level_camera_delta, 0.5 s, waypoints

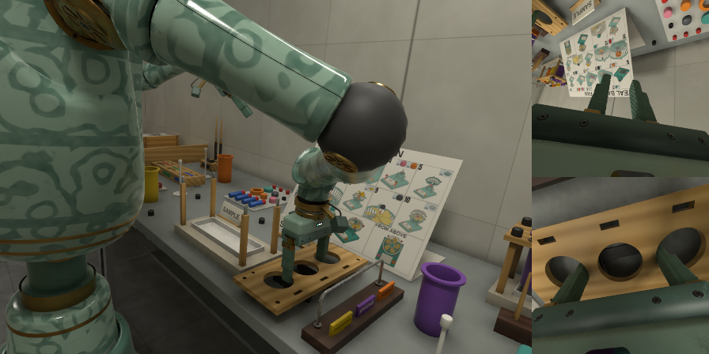R 107 358 615, 0 100 0, -74 0 -67, 93. L -48 76 977, 66 75 -3, 4 1 100, 29. Base. Camera 395, 2 26 96, 100 -7 0

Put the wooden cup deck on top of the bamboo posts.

R493325505500552500491 L397629577497489542500 B500500500
